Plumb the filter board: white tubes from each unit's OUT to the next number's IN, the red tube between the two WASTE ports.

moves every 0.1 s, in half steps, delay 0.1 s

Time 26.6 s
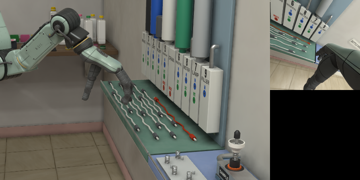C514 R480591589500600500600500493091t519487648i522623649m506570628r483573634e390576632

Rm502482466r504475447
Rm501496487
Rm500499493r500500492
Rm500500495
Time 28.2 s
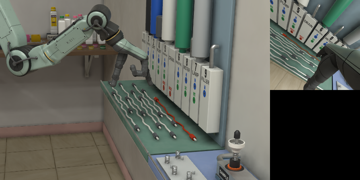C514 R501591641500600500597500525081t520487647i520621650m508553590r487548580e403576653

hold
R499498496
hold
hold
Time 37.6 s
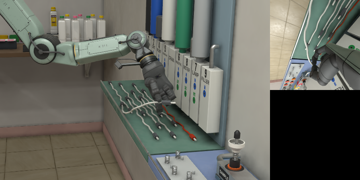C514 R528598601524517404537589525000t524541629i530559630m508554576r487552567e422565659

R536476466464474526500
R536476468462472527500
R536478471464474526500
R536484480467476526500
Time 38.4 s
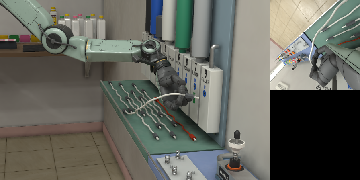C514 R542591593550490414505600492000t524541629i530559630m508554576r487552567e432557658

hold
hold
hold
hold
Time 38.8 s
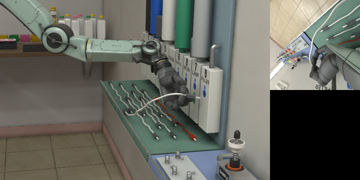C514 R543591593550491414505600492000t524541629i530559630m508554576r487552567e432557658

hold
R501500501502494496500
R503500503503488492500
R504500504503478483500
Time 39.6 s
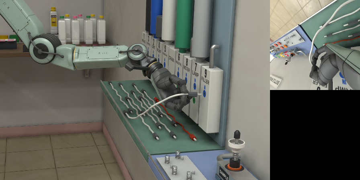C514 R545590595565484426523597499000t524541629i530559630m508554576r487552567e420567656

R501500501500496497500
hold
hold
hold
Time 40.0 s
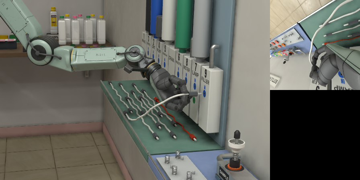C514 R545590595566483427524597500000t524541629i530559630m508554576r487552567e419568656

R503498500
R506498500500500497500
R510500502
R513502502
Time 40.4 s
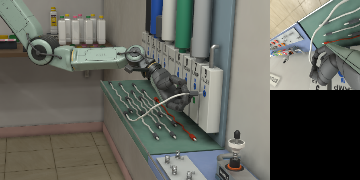C514 R546590595566483427525597500000t524541629i530559630m508554576r487552567e420567656

R514500503498494504500
R517498503498488510500
R517500503500488508500
R522498506500490506500
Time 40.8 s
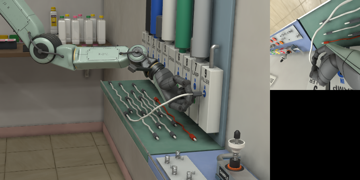C514 R549590596571485431521598500000t524541629i530559630m508554576r487552567e421565655

R525500506
R527498508
R528498509
R527500508
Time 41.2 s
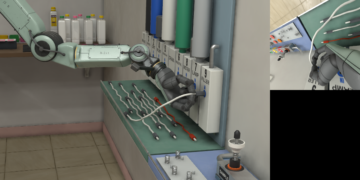C514 R551591596573486433519598501000t525541628i530559630m508554576r487552567e424563655

hold
R524498508
hold
hold
R510498505t498507498i497495497m500500501r500499501
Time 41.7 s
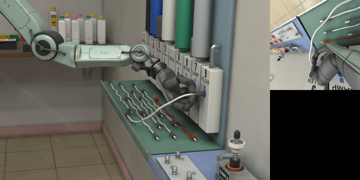C514 R551591596573486433520598501000t525541628i530559630m508554576r487552567e424563655

R499498501t498503499i496501498m500499506r500498505
R499498501t497498500i494512500m500498509r500499506
R500498500t498496501i496515501m500500507r500497509
R500498500t498495501i497515502m500501508r500498508
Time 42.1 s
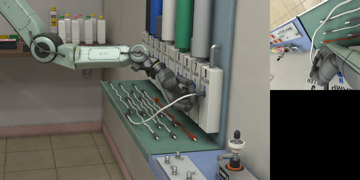C514 R551591597573486433519598501000t524541628i526566629m508552583r487550573e422565655

Rt498496501i499507500m500500503
R501500499i499501500m500500504
Rt499500500i500499500
R497500503t500497500i499502500
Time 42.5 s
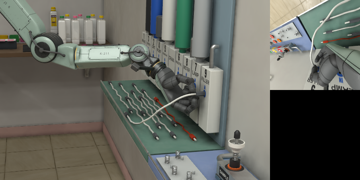C514 R551591597573486433519598501008t522537629i523576631m508553589r487548580e422565655

R494502511i500503500
R488504522506504500500
R479506533517514500500
R469508540528522501500
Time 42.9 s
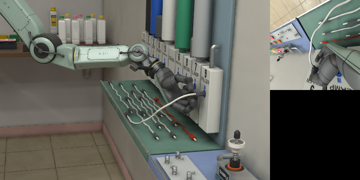C514 R548592601570490429519598506013t522534629i523579631m508553590r487548580e421566657

R458508543535528502500
R448510541541532503500
R444514542544534503500
R448516541544534503500
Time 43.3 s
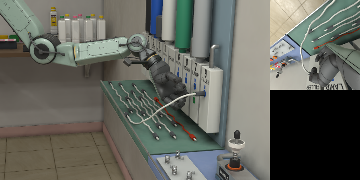C514 R537595609553514416522593530013t522534629i523579631m508553590r487548580e419567660

R454516538541534503500
R461514537541534503500
R465514536542536501500
R469516535542536501500
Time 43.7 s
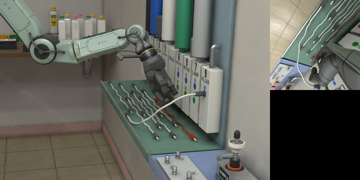C514 R528599617534538414530582548013t522534629i523579631m508553590r487548580e421567661

R471516533541534503500
R471514533541534503500
R468516533544534503500
R465516533544534503500
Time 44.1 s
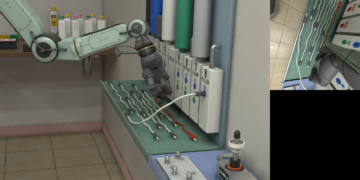C514 R519604626510567427545563563013t522534629i523579631m508553590r487548580e422565659

R465518533542536501500
R465518533542536501500
R465518533542534501500
R465518533542532501500
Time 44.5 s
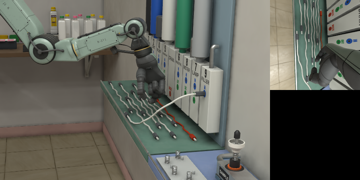C514 R512608633494585447560545566013t522534629i523579631m508553590r487548580e419567655

R467520532541534503500
R467520532542534504500
R468520530542532501500
R469520529542532501500
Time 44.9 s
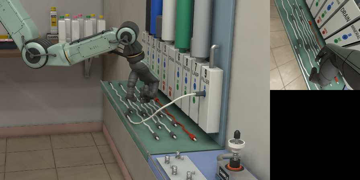C514 R503613643483597484577523559013t522534629i523579631m508553590r487548580e412571653

R469522529542534501500
R471522527542534501500
R472524526541532503500
R478526521540532501500
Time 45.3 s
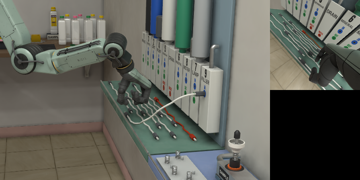C514 R496618651482596520590508543013t522534629i523579631m508553590r487548580e402577651

R483528514540532501500
R487526510534528501500
R494522503521516499500
R500514500508508500500
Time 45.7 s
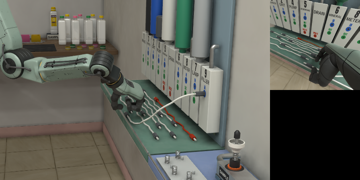C514 R494623654488589545597500525013t522534629i523579631m508553590r487548580e394580651

hold
R499500501500500500500
hold
hold
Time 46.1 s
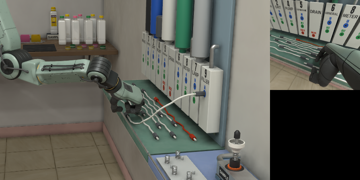C514 R494624654488588546597500524013t522534629i523579631m508553590r487548580e394580652

R500508500
R500518500
R500526500
R500528500
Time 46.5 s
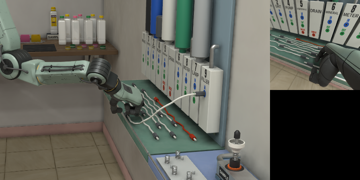C514 R494627654488588546597500524013t522534629i523579631m508553590r487548580e394580652

R500522500
R500514500
hold
R500502500
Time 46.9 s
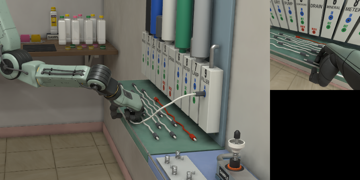C514 R494631654488588546597500524013t522534629i523579631m508553590r487548580e394580651

hold
hold
R501502501t500501500i500498500
R504504502t500505500i500495500
R504502502i500495500
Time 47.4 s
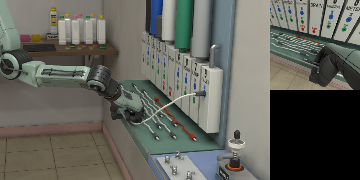C514 R495631654488588546597500524008t522537629i524576631m508553590r487548580e394580651

R506500503i500495500
R507500502i500495500
R506500500t500501500i501495500
Rt500497500i501495500
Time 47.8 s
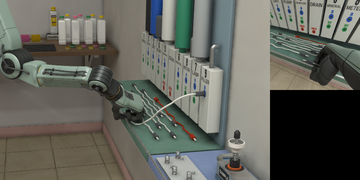C514 R496631655488588546597500524004t522538629i524570631m508553590r487548580e395579651

Ri501495500
Ri500495500
Ri500494500
Ri501494499
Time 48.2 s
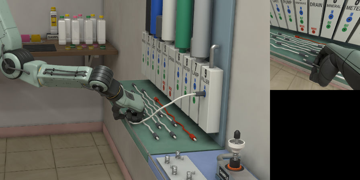C514 R496631655489588546597500524004t522536629i525566632m508553590r487548580e395579651

Ri501494498
R497500500t500502499i500497498
R496498501t501506498i501495497m500500497r500500497
R494496500t501508497i502493495m500499496r500500496
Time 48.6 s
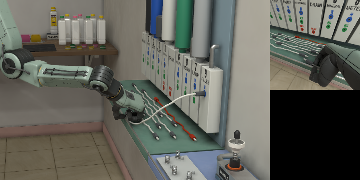C514 R496631655488588546597500524000t522538628i525562630m508553588r487548578e395579651

R493496498t500505498i501494497m500500496
R496496498t500506499i500495498m500500496r500500496
Rt500506499m500500496
Rt500507498i501494497m500500496r500500497
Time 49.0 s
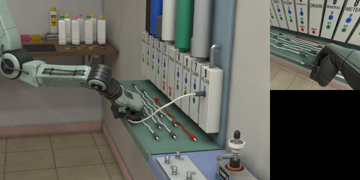C514 R495630654488588546597500524000t522540628i525560630m508553583r487548573e395579651

R499498501t501508497i502492496m500500496r500501497
R499494501m500500496r500501497
R500488500t501509497m500500497r500501497
R504480502m500501497r500501497
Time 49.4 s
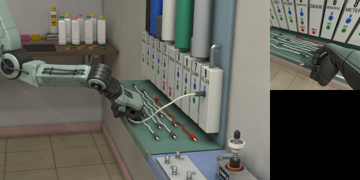C514 R495629655489588546597500524000t523540629i530559630m508553578r487550570e394580651

R507478502r500501498
R504486502r500502498
hold
hold
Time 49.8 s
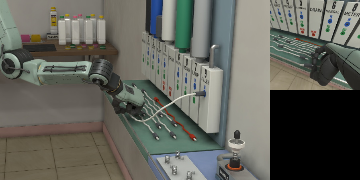C514 R496626655488588546597500524000t523541629i531559630m508554576r487552567e395579651

hold
R501496499501502499500
R501490499501504499500
R503482497499516499500
R504474496496530496500
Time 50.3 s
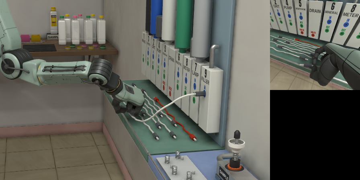C514 R496624654492588547598499518000t523541629i531559630m508554576r487552567e393580652

R510472490496542493500
R519474485495548491500
R525476482493550490500
R527478482495552489500
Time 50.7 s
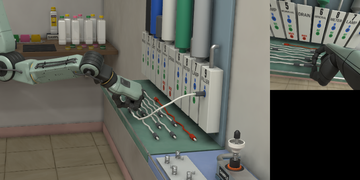C514 R500619652510590543599494489000t523541629i531559630m508554576r487552567e384584658

R529480481495552489500
R527480480493552490500
R527480480495552491500
R529482481495550491500
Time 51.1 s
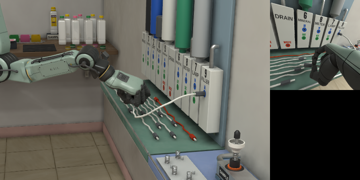C514 R507614647532590531587486452000t523541629i531559630m508554576r487552567e379585662

R530484482493548490500
R530484482493548490500
R529484484495548491500
R532484484493550493500
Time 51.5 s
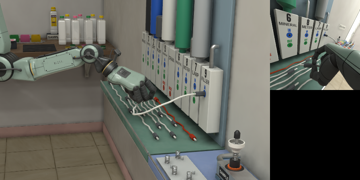C514 R514610642546587514562479425000t523541629i531559630m508554576r487552567e383584665

R533484483493550493500
R533482483493552490500
R534484484493552490500
R537486487493552493500t500509496
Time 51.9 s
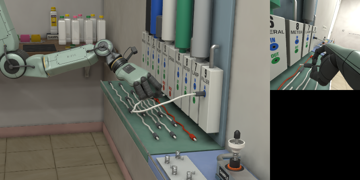C514 R521606637554584491528472408000t523541629i531559630m508554576r487552567e395580668

R534488492495548494500
R533492499495540494500
R525496501496528496500
R516498502499514499500
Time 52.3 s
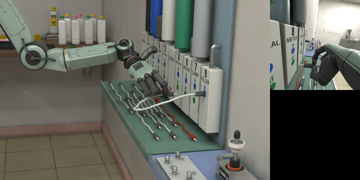C514 R529604635552580469494467406000t523541629i531559630m508554576r487552567e412572672

R507500502
hold
hold
hold
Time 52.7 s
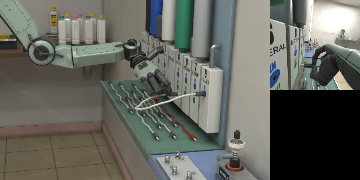C514 R530604635551580468492467406000t523541629i531559630m508554576r487552567e414571673

R501500501
R507500502501500499500
R513500505
R517502506500500497500
R520500506
